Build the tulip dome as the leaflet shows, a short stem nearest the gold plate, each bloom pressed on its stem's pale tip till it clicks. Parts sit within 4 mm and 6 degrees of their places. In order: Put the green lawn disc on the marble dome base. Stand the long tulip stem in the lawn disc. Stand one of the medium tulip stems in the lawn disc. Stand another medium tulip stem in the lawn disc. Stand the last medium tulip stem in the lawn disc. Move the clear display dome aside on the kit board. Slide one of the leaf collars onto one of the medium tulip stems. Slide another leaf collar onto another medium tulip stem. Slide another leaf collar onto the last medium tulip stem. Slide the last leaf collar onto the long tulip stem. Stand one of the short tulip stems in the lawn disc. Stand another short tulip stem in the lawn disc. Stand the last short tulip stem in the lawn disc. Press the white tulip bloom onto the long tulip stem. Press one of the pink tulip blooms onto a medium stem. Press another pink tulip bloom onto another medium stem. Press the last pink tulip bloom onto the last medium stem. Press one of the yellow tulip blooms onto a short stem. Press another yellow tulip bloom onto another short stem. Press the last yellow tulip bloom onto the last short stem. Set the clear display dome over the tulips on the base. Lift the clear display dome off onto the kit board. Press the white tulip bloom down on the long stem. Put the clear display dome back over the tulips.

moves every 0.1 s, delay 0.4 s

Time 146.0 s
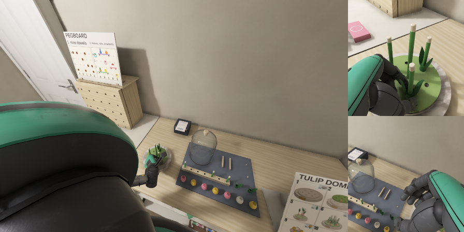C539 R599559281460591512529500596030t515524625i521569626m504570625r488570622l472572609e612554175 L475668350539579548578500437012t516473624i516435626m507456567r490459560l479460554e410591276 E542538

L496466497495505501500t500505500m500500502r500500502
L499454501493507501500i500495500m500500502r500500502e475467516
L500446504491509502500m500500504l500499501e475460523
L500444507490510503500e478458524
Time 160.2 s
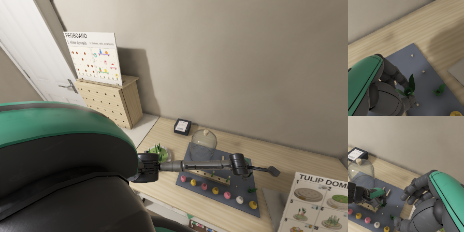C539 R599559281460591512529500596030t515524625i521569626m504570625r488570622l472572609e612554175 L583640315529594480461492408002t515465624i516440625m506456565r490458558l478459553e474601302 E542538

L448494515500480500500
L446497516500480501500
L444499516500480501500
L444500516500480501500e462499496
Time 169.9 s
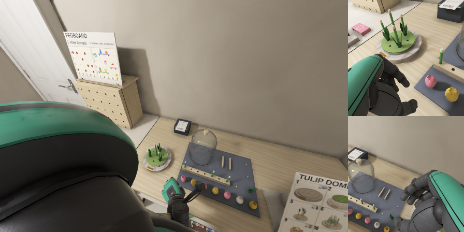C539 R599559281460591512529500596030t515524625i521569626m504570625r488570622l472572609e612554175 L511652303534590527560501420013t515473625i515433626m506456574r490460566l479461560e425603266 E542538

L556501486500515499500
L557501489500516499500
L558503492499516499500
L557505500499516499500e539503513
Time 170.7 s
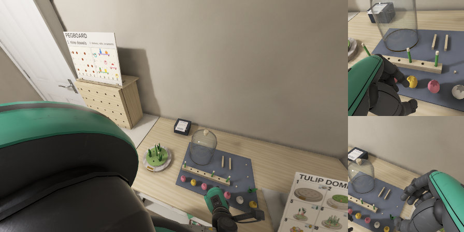C539 R599559281460591512529500596030t515524625i521569626m504570625r488570622l472572609e612554175 L557653293544589511522501402013t515473625i515433626m506456574r490460566l479461560e456611269 E542538

L548513532499514498500
L542512528499513498500
L532509522499510499500
L519505513500506499500
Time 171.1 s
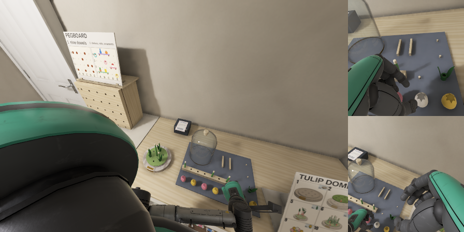C539 R599559281460591512529500596030t515524625i521569626m504570625r488570622l472572609e612554175 L579657301546589501501501400013t515473625i515433626m506456574r490460566l479461560e471610278 E542538

L507502507
L501501502
hold
hold
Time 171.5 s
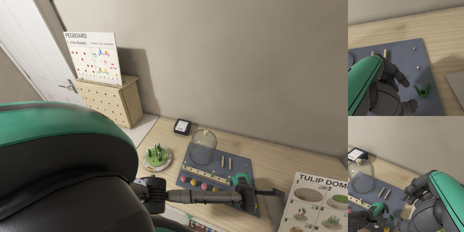C539 R599559281460591512529500596030t515524625i521569626m504570625r488570622l472572609e611554175 L593661310547588494486501401013t515473625i515433626m506456574r490460566l479461560e482606284 E542538

L503508500
L507517500499499501500e513494504
L511523500e520490507
L512523501e523488507
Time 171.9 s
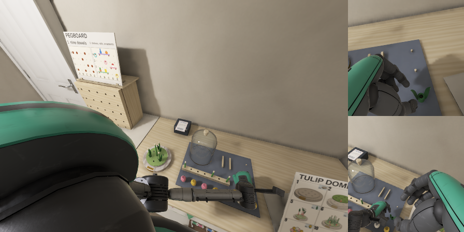C539 R599559281460591512529500596030t515524625i521569626m504570625r488570622l472572609e612554175 L593661310547588494486501401013t515473625i515433626m506456574r490460566l479461560e482606284 E542538

L510521499e521489504
L507516499e518490504
L504509499e511494502
Le504497501
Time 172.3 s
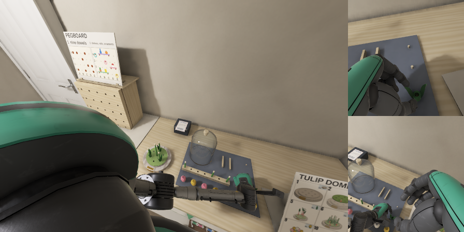C539 R599559281460591512529500596030t515524625i521569626m504570625r488570622l472572609e612554175 L597669310546588494487500401013t515473625i515433626m506456574r490460566l479461560e489602286 E542538

hold
Lt499497500i500504500
Lt499495500i500506500
Lt499494500i500507500
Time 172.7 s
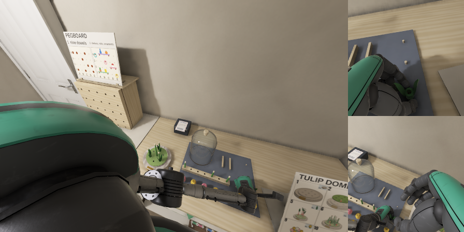C539 R599559281460591512529500596030t515524625i521569626m504570625r488570622l472572609e612554175 L599674310546588494487500401013t516473625i515433626m506456574r490460566l479461560e494600287 E542538

Lt500494500i501507500
L499501501500499500500t499494500i501507500
Lt499494499i500504499
Lt499495498i501505498
Lt500491497i502509497m500500498r500500498l500500498
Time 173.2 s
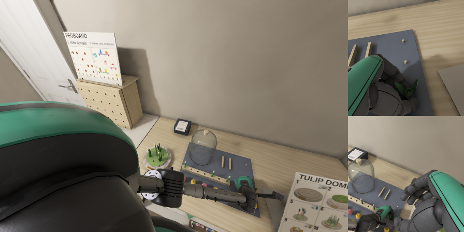C539 R599559281460591512529500596030t515524625i521569626m504570625r488570622l472572609e612554175 L599674310546588493487500401006t516469625i515439626m506456574r490460566l479461560e494600287 E542538

Lt500487496i502513496m500500497r500500497
Lt500487496i502513496l501500497
Lm500500497r500500497
Lt500487496m500500497r500500497l501499497
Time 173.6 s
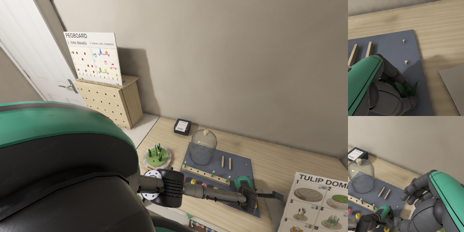C539 R599559281460591512529500596030t515524625i521569626m504570625r488570622l472572609e612554175 L599674310547588494487500401004t516468625i516441626m506456574r490460566l479461560e494600287 E542538

Lm500500497
Lm500500497r500500497l500500498
Lm500500497r500500497l500500498
hold
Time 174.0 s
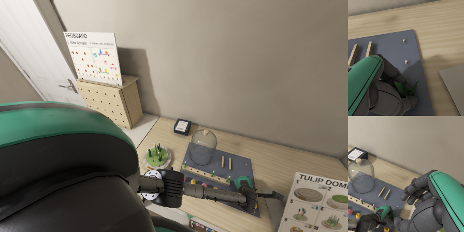C539 R599559281460591512529500596030t515524625i521569626m504570625r488570622l472572609e612554175 L599674310546588494487500401003t516467625i516442626m506456571r490460563l479461557e494600287 E542538

L500495500m500500497r500499497l500499498
L500485501e494500511
L496473502t501489497i502511496m500500497l500499498e486501519
L488465506500501500500t501493498i501508497m500499498r499499499e475503524
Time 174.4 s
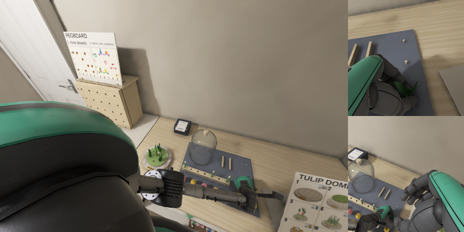C539 R599559281460591512529500596030t515524625i521569626m504570625r488570622l472572609e612554175 L599674310546588494487500401003t516467625i516442626m506456567r490460559l479460554e494600287 E542538

L479459508t501492498i501509497r499498500e467505523
L473454511t502490497i501510497r499498500e463504524
L471451512500501500500t502488497i502511497r500499499l500499500e463502521
L471450513t502487496i502512496e465501517
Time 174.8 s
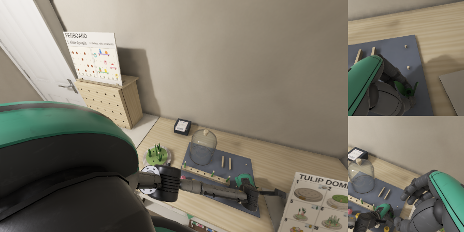C539 R599559281460591512529500596030t515524625i521569626m504570625r488570622l472572609e611554175 L597665311546588494487500401003t515467625i516442626m506456564r490459557l478459552e488600293 E542538

L470451512500501500500i502513495m500500499
L469452513500501500500
L465457515
L459465518500501500500e461490519
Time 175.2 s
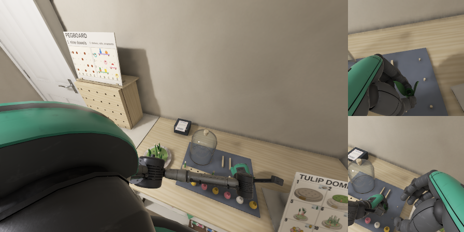C539 R599559281460591512529500596030t515524625i521569626m504570625r488570622l472572609e612554175 L586646315546588493486500401003t516466625i517442626m506455563r490457556l478458551e474601301 E542538

L452475520500501500500e453487519
L448483522e447483517
L446490523500501500500
L446495523
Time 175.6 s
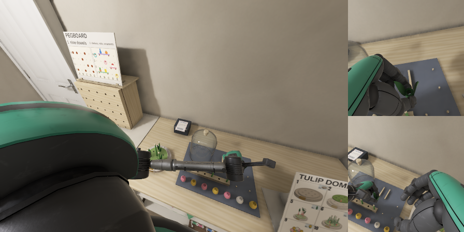C539 R599559281460591512529500596030t515524625i521569626m504570625r488570622l472572609e611554175 L572629321546588493485500401003t516467625i516442626m506455563r490457556l478458551e460599308 E542538

L445498523500501500500
L445499522500501500500t502489497i501511497l500500499
L445499522t501493498i500507498m500500501e446448510
L446499522500501500500t501494498i500506498m500501502r500500501l501501501
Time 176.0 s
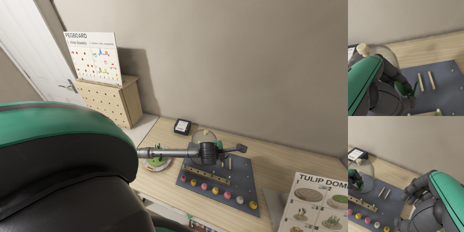C539 R599559281460591512529500596030t515524625i521569626m504570625r488570622l472572609e612554175 L551625329546588492484500401003t516467625i516442626m506455563r490457556l478458551e439592313 E542538

L446499523t501493498i501507497m500501503r500501502l501501502
L446499523500501500500t501494498i501507498r500501503
L447500522500502501500m500500502l500501502
L447501522500502501500e500404511
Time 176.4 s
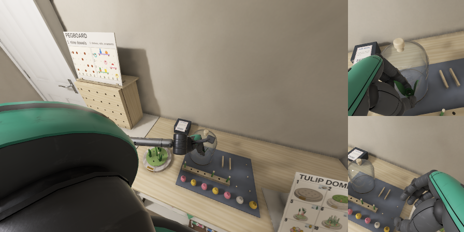C539 R599559281460591512529500596030t515524625i521569626m504570625r488570622l472572609e612554175 L529624338546588492483500402003t516467625i516441626m506455563r490457556l478458551e417572316 E542538

L446502522e506420503
L444503524
L444506523
L444510522500501500500t500492498i501509497e485489481
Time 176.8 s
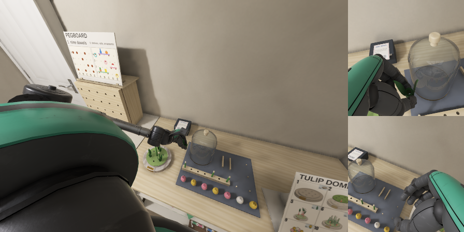C539 R599559281460591512529500596030t515524625i521569626m504570625r488570622l472572609e612554175 L508625346546588491480500402003t517467624i516441626m506456566r490458559l478460553e409537321 E542538

L448513520t501490498i502510497m500500499r500499499l501499499e478502478
L454514517t501489497i502511496m500500498r500499498e480513480
L459515515499500501500t501487497i502512496l500499498e482514482
L466513512t501487496i502513495m500499498r500499498e483517482
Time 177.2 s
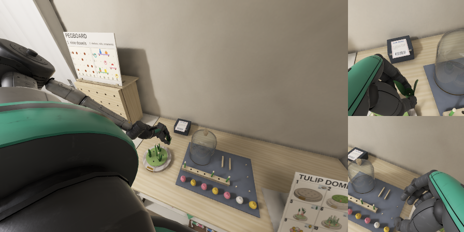C539 R599560281460591512529500596030t515524625i521569626m504570625r488570622l472572609e611554175 L485628355546588491480500402003t516467624i516442626m506456566r490458559l478460554e407521316 E542538

L474510509e484518482
L485506505
Lt501491497i501509497m500500499
Lt501494498i501506498m500501500
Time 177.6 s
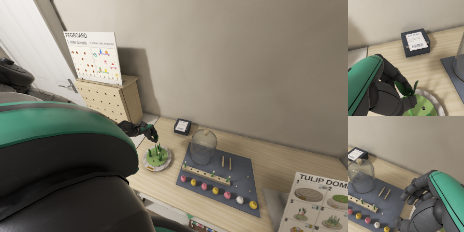C539 R599559281460591512529500596030t515524625i521569626m504570625r488570622l472572609e612554175 L469633361546588490479499402003t516467625i516442626m506456564r490457557l478459552e400526308 E542538

Lm500501502r500501501l501500501
Lr500501502
Lm500500502l501501502
hold
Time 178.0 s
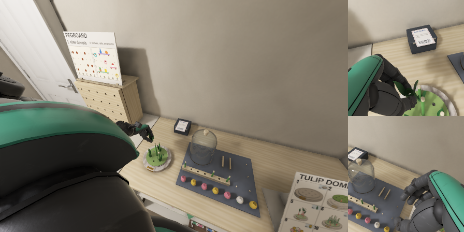C539 R599559281460591512529500596030t515524625i521569626m504570625r488570622l472572609e612554175 L465634363546588490479500402004t516467625i516442626m507455563r490457556l478459551e397529305 E542538

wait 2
L501500499
L503500497
L504501497
L505501497
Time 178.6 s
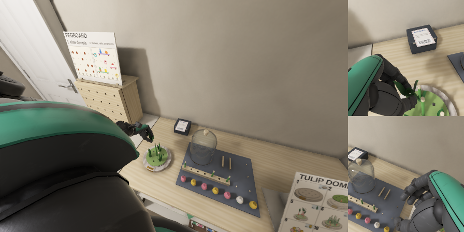C539 R599559281460591512529500596030t515524625i521569626m504570625r488570622l472572609e612554175 L465634363545588490479500402003t517467624i516441626m507456566r490458558l479460553e397529305 E542538

L504501497
L504501497e498503498
L504501497e499505499
L505501497
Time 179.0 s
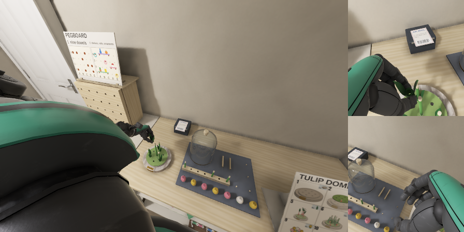C539 R599559281460591512529500596030t515524625i521569626m504570625r488570622l472572609e612554175 L467635362546588490479500402003t517467624i516441626m507456566r490458558l479460553e398529306 E542538

L505502496
L505502497
L504502497
L503503498
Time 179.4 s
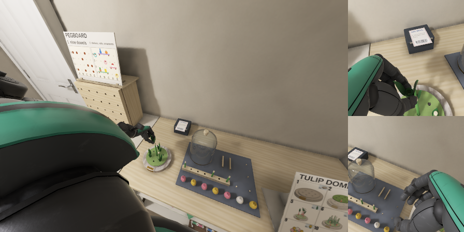C539 R599559281460591512529500596030t515524625i521569626m504570625r488570622l472572609e612554175 L468635360545589490479500402003t517467624i516441626m507456566r490458558l479460553e398530306 E542538

L502504499e498508498
L500505500e498509498
L500505500t500494499i501507498m500500501r500501501
L499505499
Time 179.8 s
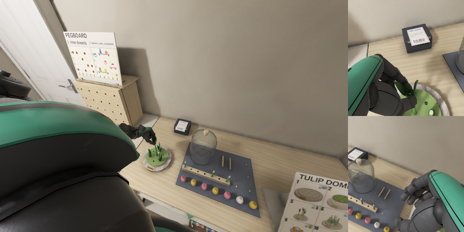C539 R599559281460591512529500596030t515524625i521569626m504570625r488570622l472572609e612554175 L470636359545588490479499402003t517467624i516441626m507456566r490458558l479460553e398530307 E542538

L500504500
L500502500
hold
hold
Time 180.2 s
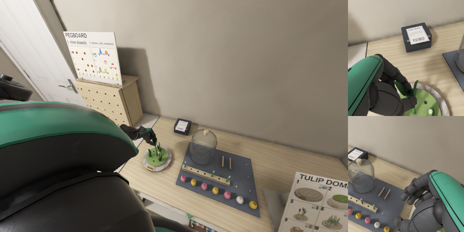C539 R599559281460591512529500596030t515524625i521569626m504570625r488570622l472572609e612554175 L470638359545589490479499402004t517467625i516442626m507456566r490459559l479460554e398533307 E542538

hold
L500504500500498500500
L500508499500495500500
L500511499500493500500
L500513499500493500500
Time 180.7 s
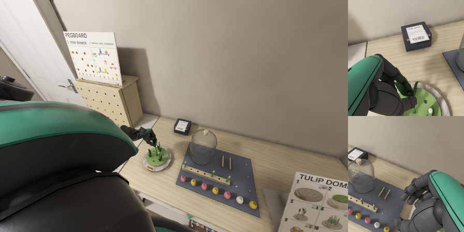C539 R599559281460591512529500596030t515524625i521569626m504570625r488570622l472572609e612554175 L470639359545589490479500402004t516467625i516442626m507456566r490459559l479460554e398534307 E542538

L500517498500493500500
L500520498500494500500
L500521499500496500500
L500519500
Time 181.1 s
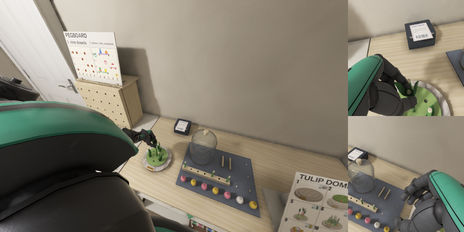C539 R599559281460591512529500596030t515524625i521569626m504570625r488570622l472572609e612554175 L470643359546588493487499401004t516467625i516442626m507456566r490459559l479460554e399536309 E542538

L500512501
hold
hold
hold
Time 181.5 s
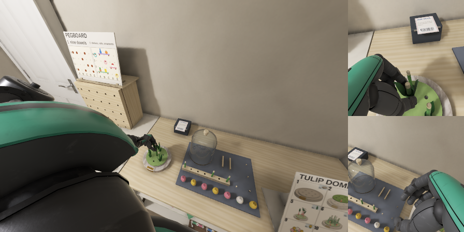C539 R599559281460591512529500596030t515524625i521569626m504570625r488570622l472572609e612554175 L470651359547588496492499400004t516467625i516442626m507456566r490459559l479460554e403540314 E542538

L500500499t500496499i500503499
L500501500t500499500i500501500
L500501500t500501500i500499500
Lt500502500i500498500
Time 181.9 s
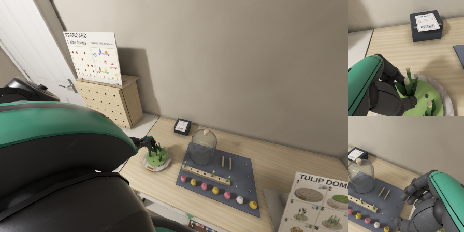C539 R599559281460591512529500596030t515524625i521569626m504570625r488570622l472572609e612554175 L470652359547588496492499400004t516467625i516442626m507456566r490459559l479460554e403541314 E542538

Lt500503500i500498500
Lt500503500i500497500
Lt500504500i500495500m500500502r500500502l500500502
Lt499502499i499496499m500501505r500502503
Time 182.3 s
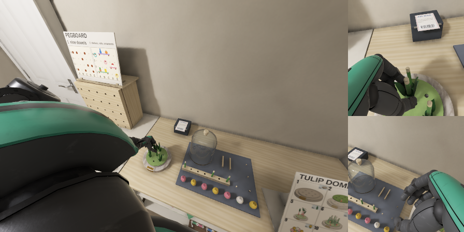C539 R599559281460591512529500596030t515524625i521569626m504570625r488570622l472572609e612554175 L470653359547588496492499400006t516469625i516440626m507456567r490459559l479460554e404541314 E542538

Lr500502503
Li499499500m500501504r500501503l500500502
Lm500500502
L497495500t500499500m500500502r500500502
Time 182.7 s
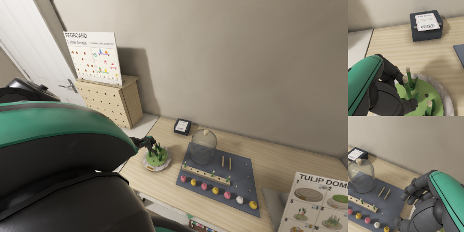C539 R599559281460591512529500596030t515524625i521569626m504570625r488570622l472572609e612554175 L470653359547588496492499400012t516472625i516436626m507456569r490459561l479460555e404541315 E542538

L492487500m499500502r500500502l500500502
L489480501500501500500t500505501i500494500
L489479501500503500500t499511500i500489500
L494480501499507501500l501501502
L500483503498512502500t500507500e493491490
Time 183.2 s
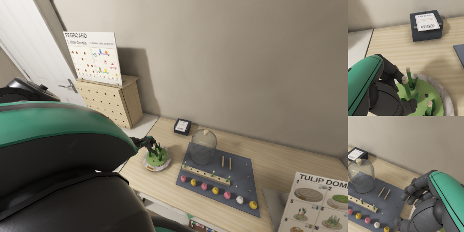C539 R599559281460591512529500596030t515524625i521569626m504570625r488570622l472572609e612554175 L469651359546588496493499400011t515472624i515434626m507457573r490460564l478460557e402539313 E542538

L504483504497517503500l500501501e497492495
L506483505497520504500e501489501
L507483504498521505500e508484509
L510485503498521504500e511487513
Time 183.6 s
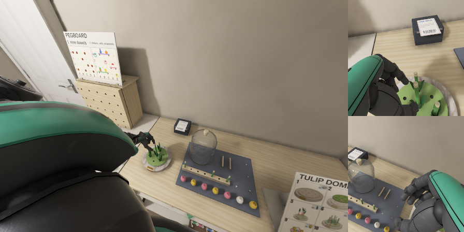C539 R599559281460591512529500596030t515524625i521569626m504570625r488570622l472572609e612554175 L466643359545589493486499401026t515481624i515424626m506457574r490460565l479460559e398534308 E542538

L510486504498520505500e511490513
L513488505498520505500e510497512
L514492506499520505500e509505512
L517496506499521504500
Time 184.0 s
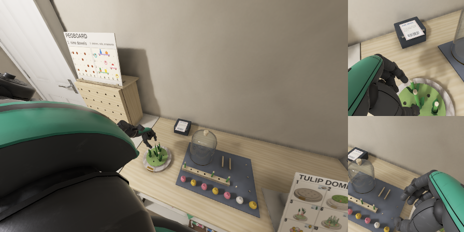C539 R599560281460591512529500596030t515524625i521569626m504570625r488570622l472572609e612554175 L468638360536591478461494408028t515483625i515423626m506457574r490460566l478461560e401530310 E542538

L518497507500520505500
L517501506500520505500
L517502506500520505500
L516504505500521505500
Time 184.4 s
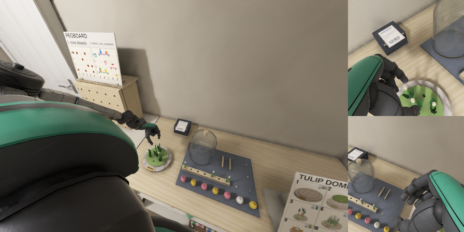C539 R599560281460591512529500596030t515524625i521569626m504570625r488570622l472572609e612554175 L473634361523592468437488423028t515483625i515423626m506457574r490460566l478461560e404531315 E542538

L514508504500520505500
L511511503501520505500
L510514502502520505500
L509515502502521505500
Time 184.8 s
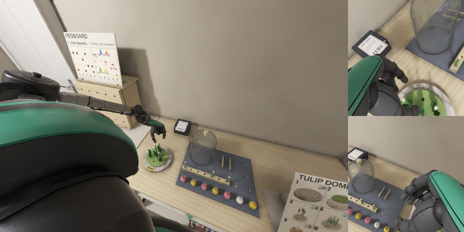C539 R599560281460591512529500596030t515524625i521569626m504570625r488570622l472572609e612554175 L479635364506593463419483444028t515483625i515423626m506457574r490460566l478461560e408540320 E542538

L508519501502519504500
L506523501502515503500
L503526500501510502500
L501526500
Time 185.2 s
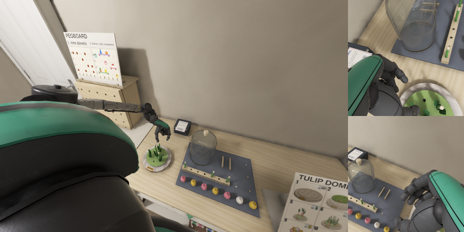C539 R599560281460591512529500596030t515524625i521569626m504570625r488570622l472572609e612554175 L483639365490593465408478468028t515483625i515423626m506457574r490460566l478461560e415551324 E542538

L500520500
L500510500
hold
hold
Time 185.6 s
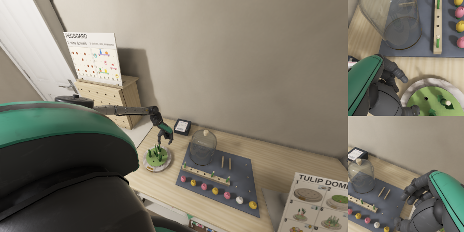C539 R599560281460591512529500596030t515524625i521569626m504570625r488570622l472572609e611554175 L484649366480593470404475486028t515483625i515423626m506457574r490460566l478461560e421559326 E542538

L498507498
L497515496
L496519495
L496516496
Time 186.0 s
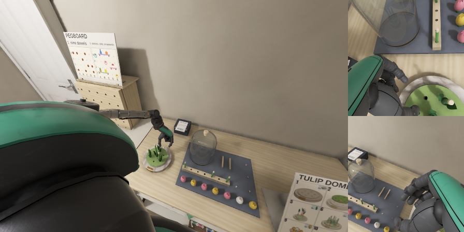C539 R599560281460591512529500596030t515524625i521569626m504570625r488570622l472572609e612554175 L484653366480593470404475486028t515483625i515423626m506457574r490460566l478461560e422561326 E542538

L497512495
L498509495
L499504496
L500501496
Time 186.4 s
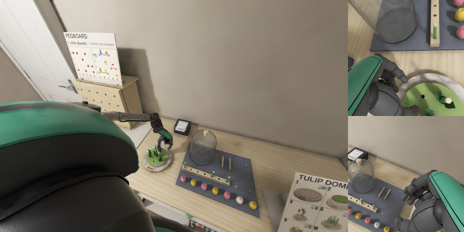C539 R599560281460591512529500596030t515524625i521569626m504570625r488570622l472572609e612554175 L483659364480593470404475486028t515483625i515423626m506457574r490460566l478461560e422563325 E542538

L500500497
L500500497
L501500498
hold
